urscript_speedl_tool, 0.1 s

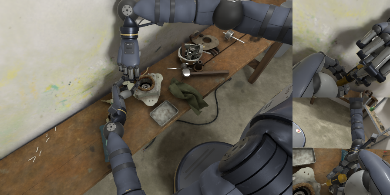R -60 589 475, -2 100 3, -3 3 -100, 30, tips 15 25 124, 23 70 125, 6 70 125, -10 40 66, -22 39 60. L -67 634 473, 71 7 70, 70 3 -71, 14, tips 15 -31 124, 23 -61 125, 6 -60 125, -10 -43 56, -22 -42 51. Base. Camera 783, -3 85 53, 100 3 0

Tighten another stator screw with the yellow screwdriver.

speedl(in_tool([-0.006, 0.001, 0.000, 0.00, 0.00, 0.00]), a=5) # right
rq_move(184) # right
set_thumb([0.000, 0.000, 0.000]) # right
set_index([0.000, 0.000, 0.000]) # right
set_middle([0.000, 0.000, 0.000]) # right
set_ring([0.000, 0.000, 0.000]) # right
set_little([0.000, 0.000, 0.000]) # right
speedl(in_tool([0.000, 0.000, 0.000, 0.00, 0.00, 0.00]), a=5) # left
rq_move(254) # left
set_thumb([0.000, 0.000, 0.000]) # left
set_index([0.000, 0.000, 0.000]) # left
set_middle([0.000, 0.000, 0.000]) # left
set_ring([0.000, 0.000, 0.000]) # left
set_little([0.000, 0.000, 0.000]) # left
set_base([0.000, 0.000, 0.00])
